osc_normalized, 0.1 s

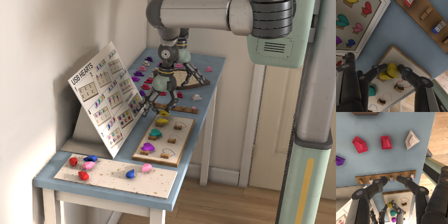R 400 -331 891, -6 14 -99, -100 1 7, 18, tips 0 -19 144, 23 102 129, 0 18 146, -23 102 129. L 425 -143 851, 4 4 -100, -83 -55 -6, 20, tips 0 21 145, 23 -87 141, 0 -17 146, -23 -78 145. Base. Camera 77 1500 1669, 17 -88 -44, -97 -22 5

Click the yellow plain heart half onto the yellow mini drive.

[0.000, 0.000, 0.000, 0.000, 0.000, 0.000, 0.70, 0.000, 0.000, 0.000, 0.000, 0.000, 0.000, 0.000, 0.000, 0.000, 0.000, 0.000, 0.000, -0.001, -0.006, -0.040, 0.001, -0.011, -0.013, 0.91, 0.000, 0.000, 0.000, 0.000, 0.000, 0.000, 0.000, 0.000, 0.000, 0.000, 0.000, 0.000, 0.000, 0.000, 0.000]
